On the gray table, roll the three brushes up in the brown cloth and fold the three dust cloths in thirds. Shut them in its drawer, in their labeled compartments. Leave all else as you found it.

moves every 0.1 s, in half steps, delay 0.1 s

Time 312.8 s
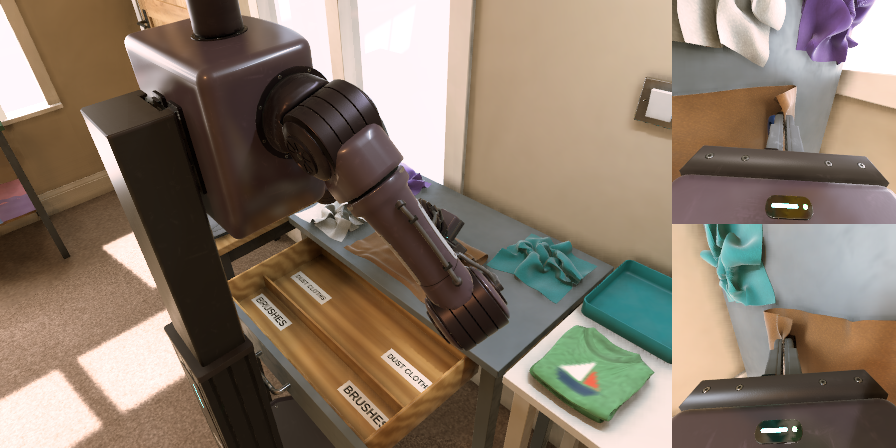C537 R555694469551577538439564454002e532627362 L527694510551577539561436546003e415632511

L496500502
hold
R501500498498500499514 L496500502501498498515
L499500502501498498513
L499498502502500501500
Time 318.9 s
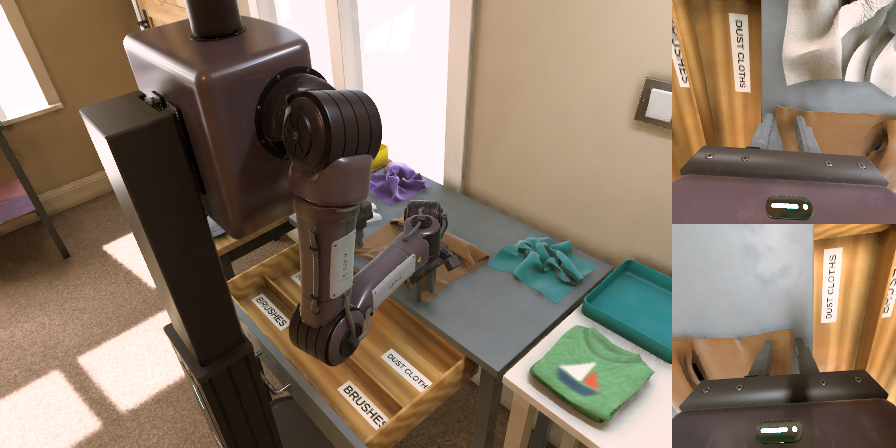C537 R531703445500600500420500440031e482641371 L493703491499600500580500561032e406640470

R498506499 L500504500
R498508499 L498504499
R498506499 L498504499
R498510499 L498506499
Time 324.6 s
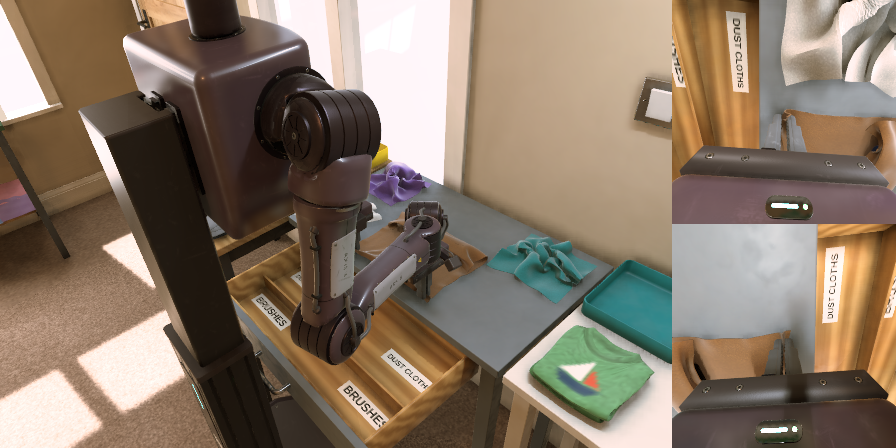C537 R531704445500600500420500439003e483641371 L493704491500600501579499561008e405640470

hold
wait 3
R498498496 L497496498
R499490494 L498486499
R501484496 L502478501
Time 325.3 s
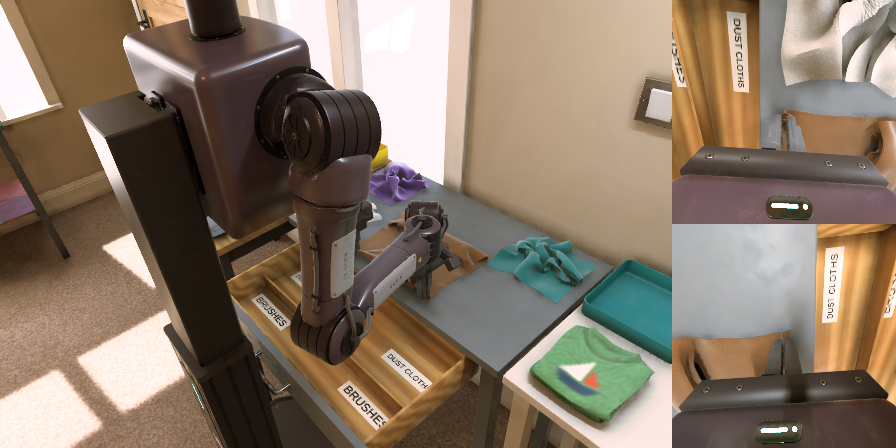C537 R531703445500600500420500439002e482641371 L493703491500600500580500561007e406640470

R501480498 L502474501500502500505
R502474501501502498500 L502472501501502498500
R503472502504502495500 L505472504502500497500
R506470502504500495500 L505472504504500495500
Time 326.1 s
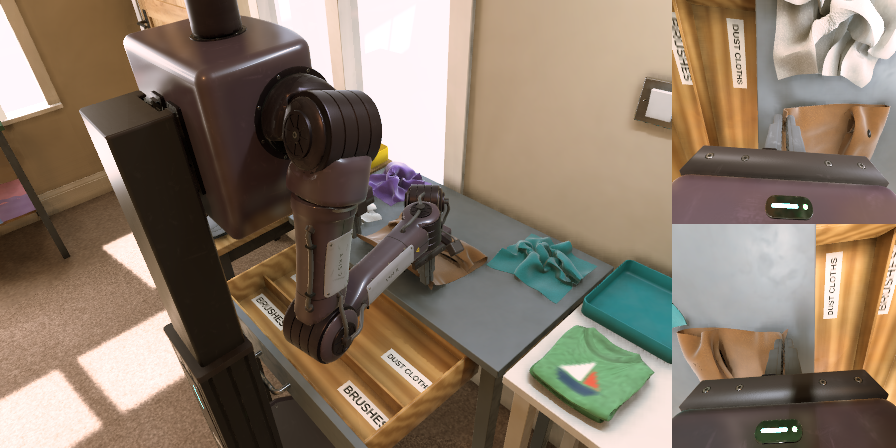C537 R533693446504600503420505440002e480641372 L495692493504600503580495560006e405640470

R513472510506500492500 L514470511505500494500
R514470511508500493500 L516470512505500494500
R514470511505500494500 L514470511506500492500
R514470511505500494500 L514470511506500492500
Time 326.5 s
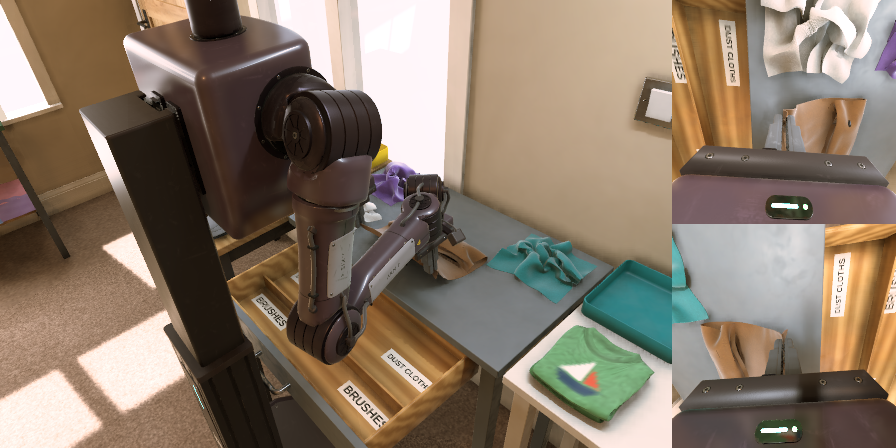C537 R537686449510599507421512440002e482641372 L499685495509599507579488560006e406641473

R514472511506500492500 L516470512506500492500
R517474513506500492500 L519474515506500492500
R521478516506500492500 L521476516505500494500
R522480517506500492500 L522478517505500494500
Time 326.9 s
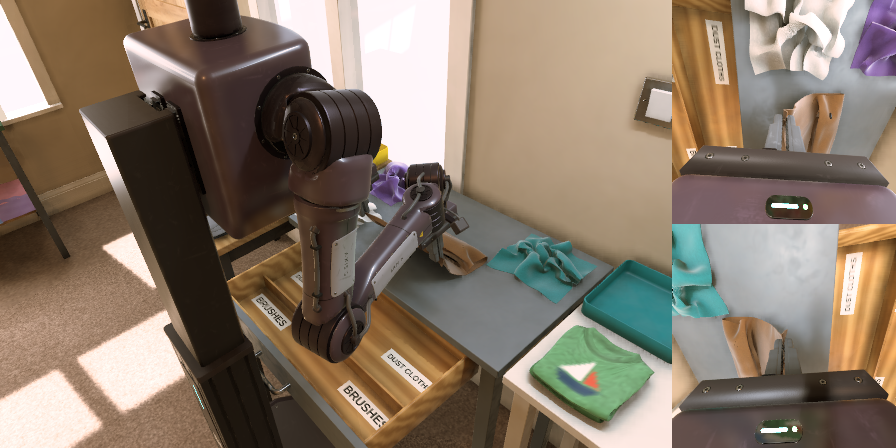C537 R541680452515598511421519441002e485641373 L503679498515598512579481559006e408641475

R521480516506500492500 L522478517506500492500
R521478516506500492500 L522480517506500492500
R521480516506500492500 L522480517506500492500
R524484518505500494500 L524484518505500494500
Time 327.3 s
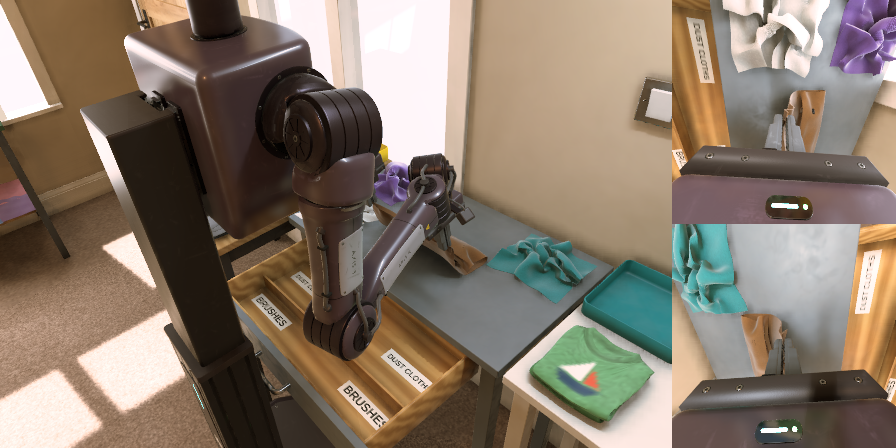C537 R546675456521597516423526442002e489642373 L508674502521597516577474558006e411641479

R527488518504500495500 L525488519504500495500
R527490518504500495500 L527490521504500495500
R525490519504500495500 L527488521505500494500
R525490519505500494500 L525488519504500495500
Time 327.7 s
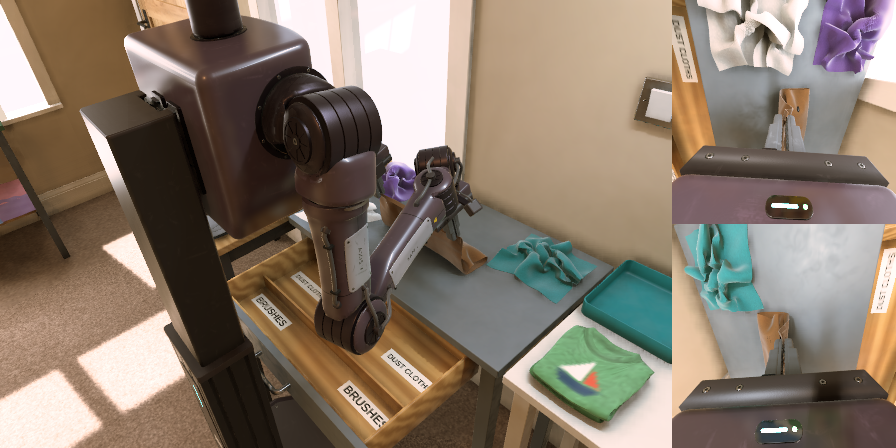C537 R551673459524595518424530443002e492642376 L514672506524595518576470557006e414642481

R525490519 L525490519504500495500
R527494521 L528496519501500498500
R529498522499500502500 L530498523499500502500
R530500523 L532500524498500503500
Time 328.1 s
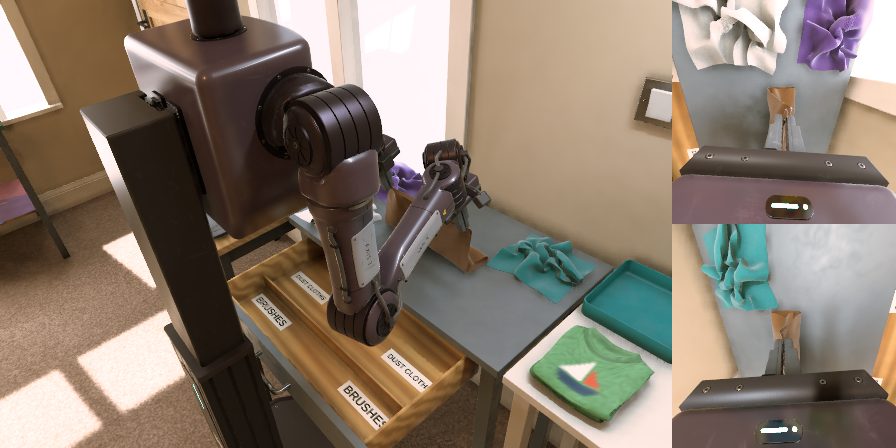C537 R557672464526594520425533443002e497643380 L520670511526594520576467556006e420642483

R527500521498500503500 L529500522498500503500
R516498512 L516500512
hold
hold
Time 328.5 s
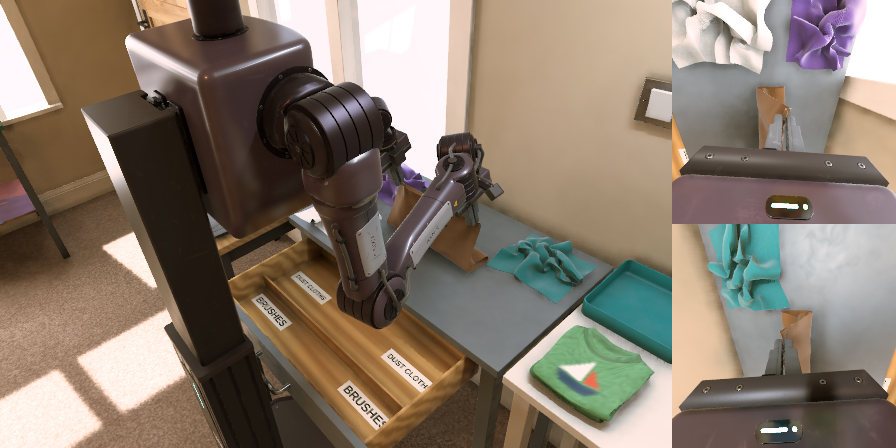C537 R563672469524595518424530443002e500642388 L526671516524595518576470557006e428642483

hold
hold
hold
R501500498 L502500501
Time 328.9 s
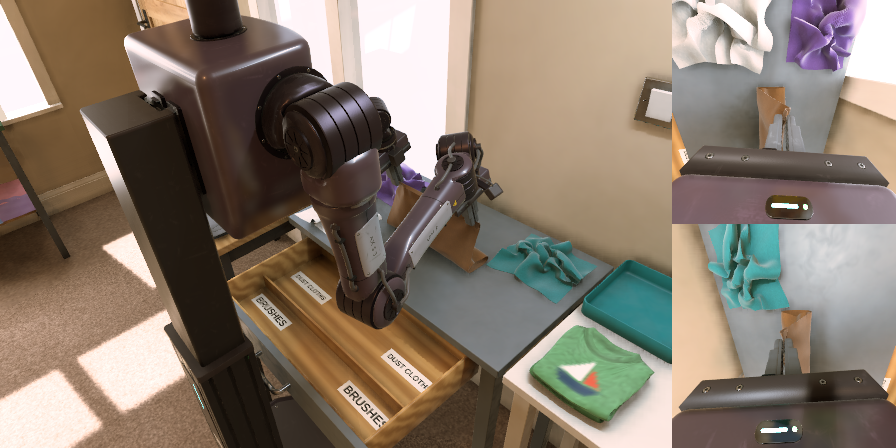C537 R562672468524595518424531443002e500642388 L526670515524595519576469557006e428642483

R502500497
hold
L497498500
hold
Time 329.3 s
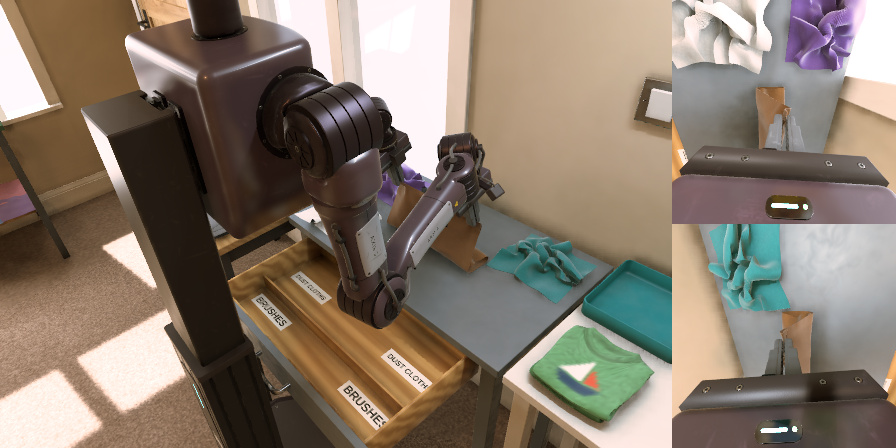C537 R563672468524595518424530443002e500642388 L526671516524595518576469557006e428642483

hold
hold
hold
R505502504498500503500 L505502504498498503500
R510504510496500505500 L513506510495498506500
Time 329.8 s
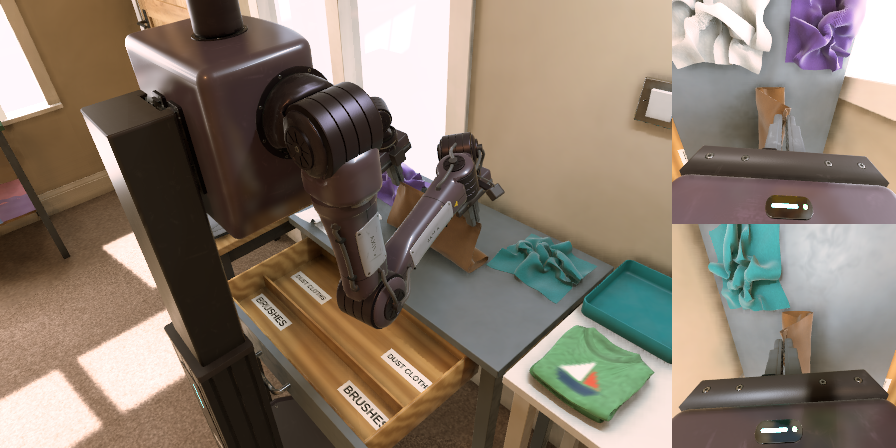C537 R563672468524595518424530443002e500642388 L526671516524595518576470557006e428642483

R513504513495500506500 L516508512494500508500
R513504513495500506500 L516508512495500506500
R512502511495500506500 L514506511495500506500
R510502510495500506500 L512506511495500506500
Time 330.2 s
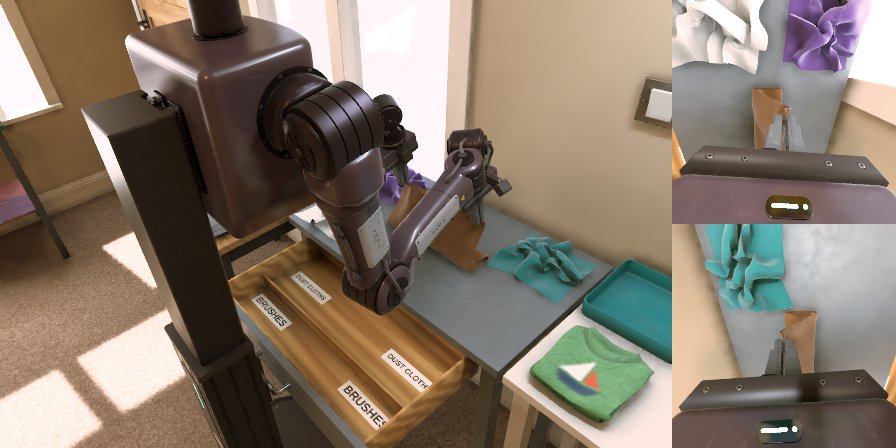C537 R567674472518597514422523441002e503641396 L531673519518597514578477559006e437641483

R511508508495500506500 L513508510495498506500
R513512510495500506500 L513512510495498506500
R514512511495500506500 L513512510495500506500
R513514510494500508500 L513514510495502506500
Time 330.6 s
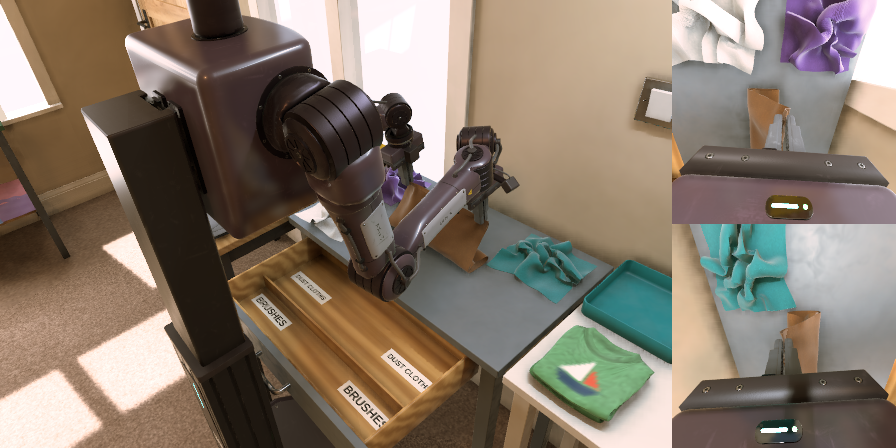C537 R569676474514598511421517441002e505640400 L533675522513599510578483560006e442640484

R513514510494500508500 L513514510495500506500
R513512510495500506500 L513512510494500508500
R511514508495500506500 L510514507494500508500
R508518506495500506500 L508518506495500506500
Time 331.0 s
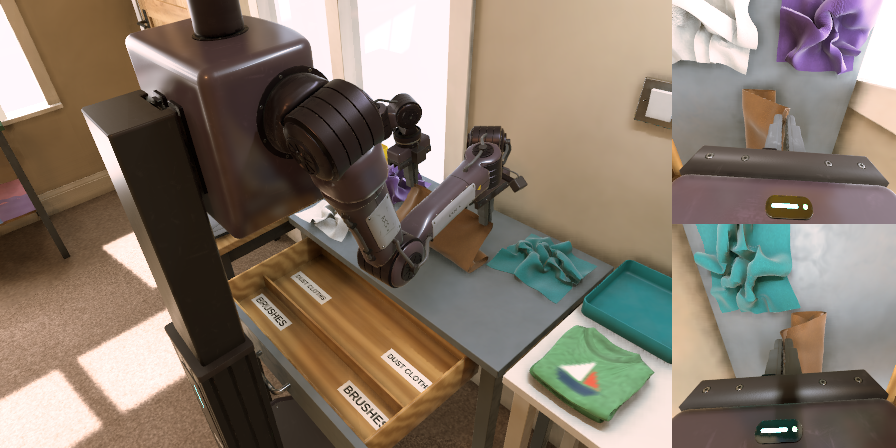C537 R573679476508599506421510440002e510638405 L536679524508600506579491560006e449638486

R508518506495500506500 L510520507495500506500
R510518507495500506500 L510518507495500506500
R510518507495500506500 L510518507495500506500
R508518506495500506500 L508518506495500506500
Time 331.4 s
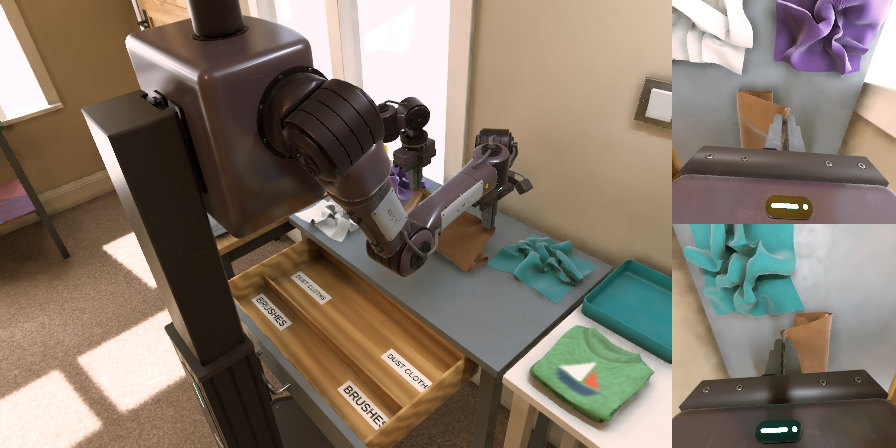C537 R575684478502600502420502440002e515634410 L539684526501600501580498560006e455634488

R506516505495500506500 L505518504495500506500
R503516502496500505500 L503518502496500505500
R502518501498500503500 L503518502498500503500
R503518500496500505500 L502520501496500505500
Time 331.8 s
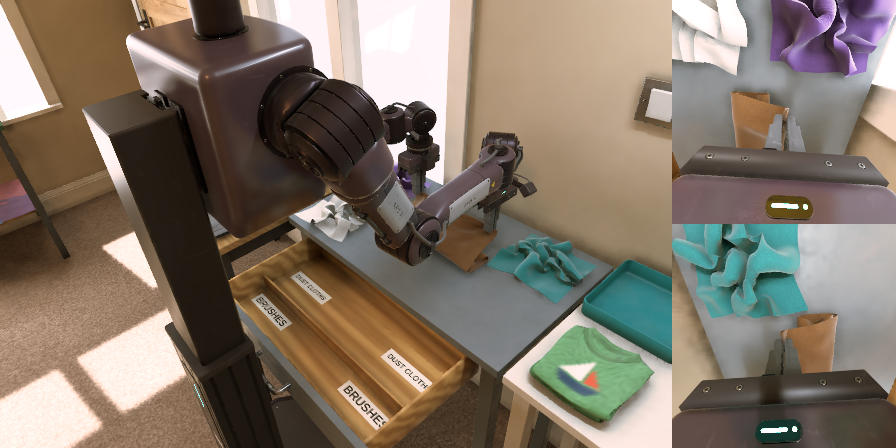C537 R576688479498600499420498440002e518632413 L541688527498600498580503560006e459632490

R503518502496500505500 L503520502496500505500
R505520504496500505500 L503520502496500505500
R502522501496500505500 L500522503496500505500
R497522498496500505500 L496524499496500505500
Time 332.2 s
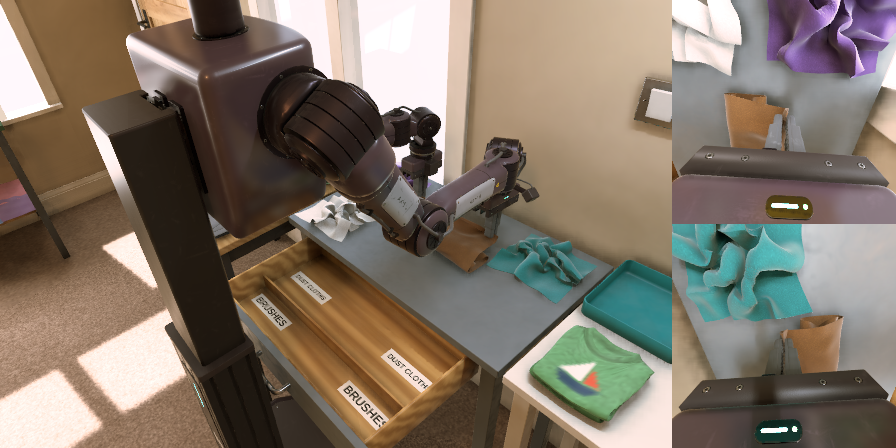C537 R578694480494600495421492440002e522629415 L542694528493600495579509560006e463629493

R495522496496500505500 L495522496496498505500
R495522496496500505500 L495522496496498505500
R494520495 L495520496
R494518495499500502500 L492518494499500502500
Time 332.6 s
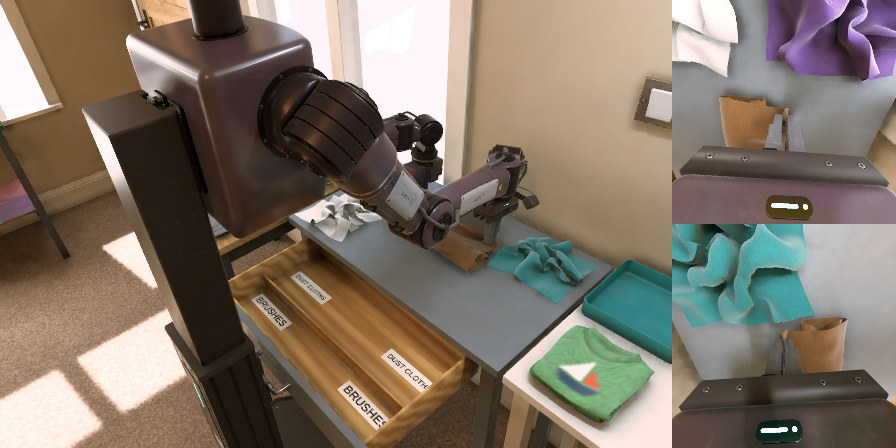C537 R577698480490599493421488440002e524627417 L541698527490599492579513561006e465627494

R492516494499500502500 L490516493
R492512494499500502500 L491514496499500502500
R494508495 L494508498
hold
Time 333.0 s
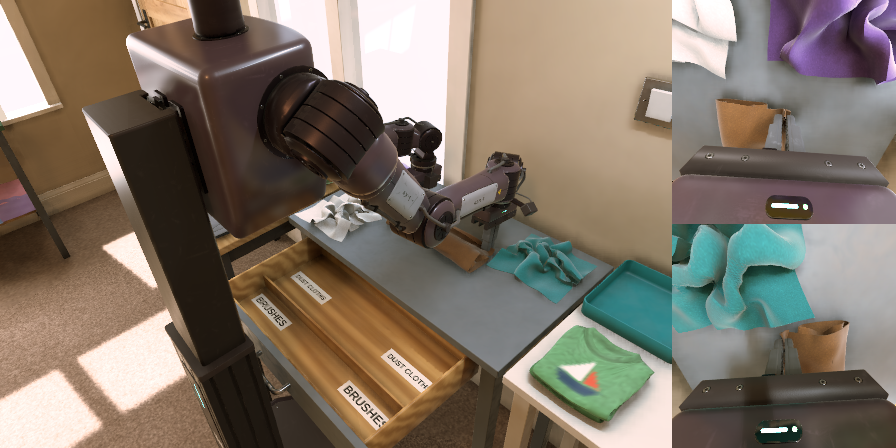C537 R576702479489599492421486440002e525627417 L540702527489599492578514560006e465627494

hold
hold
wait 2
R495496496 L495496496
hold
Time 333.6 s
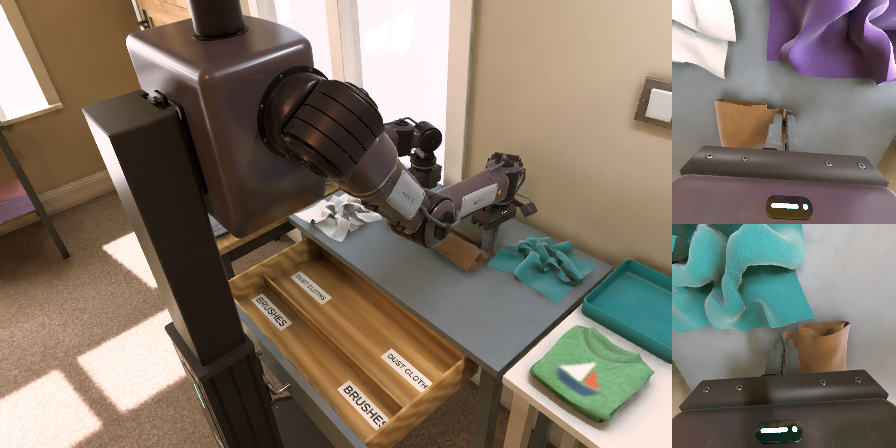C537 R576702479489599492421486440002e525627417 L540702527489599492578514560006e465627494

hold
hold
R497498500500500500516 L498498499500500500514
hold
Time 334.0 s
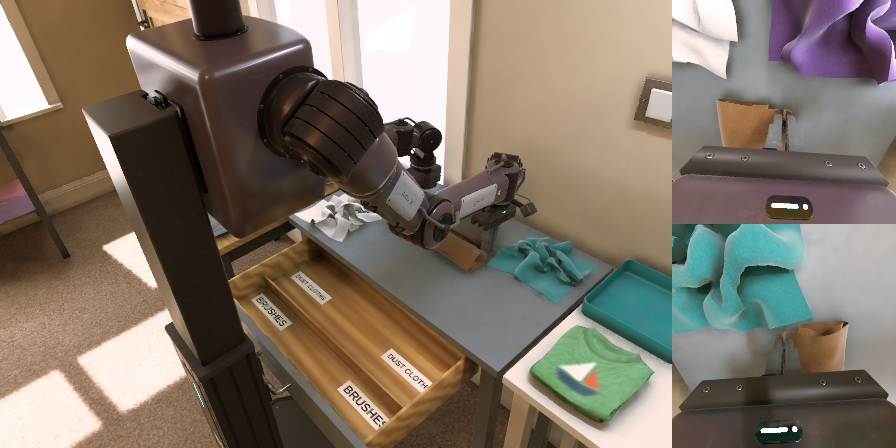C537 R576702479489599492421486440002e524627417 L540702526489599492578514560006e465627494

hold
hold
hold
hold
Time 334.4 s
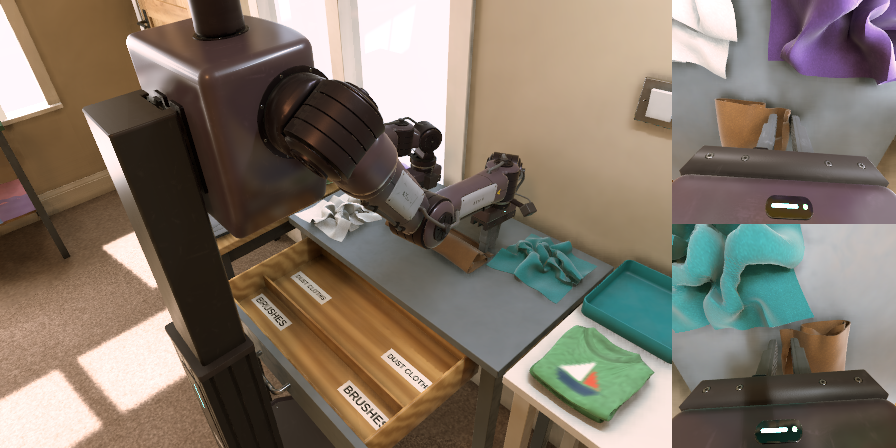C537 R576702479489599492421486440018e524627417 L540702526489599492578514560020e465627494

L497498498
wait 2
R509498504502500497500 L508498506504502495500
R519498512506500492500 L517498513504502491500
R522500514507500490500 L521500519506500489500
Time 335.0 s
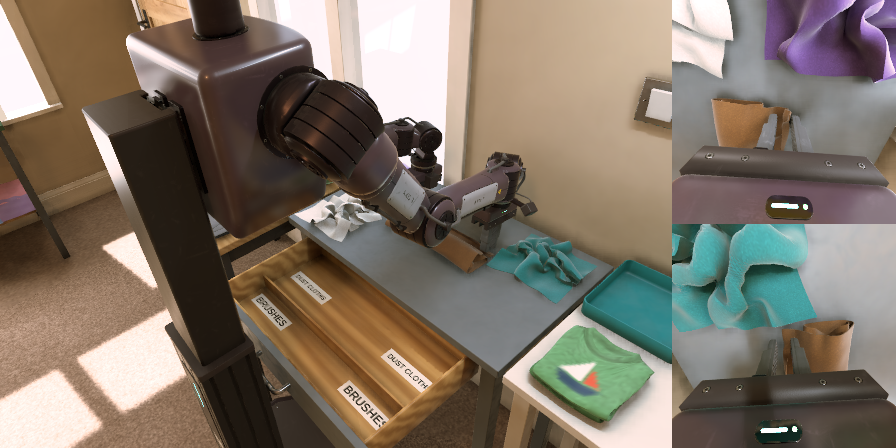C537 R577702480491599493421488440018e525627417 L541702527491599493579511560020e465627494

R520500513507500490500 L519498517507500490500
R513488510506500492500 L513488510506500492500
R503476502505500494500 L503478502505500494500
R498472499505500494500 L498472499505500494500
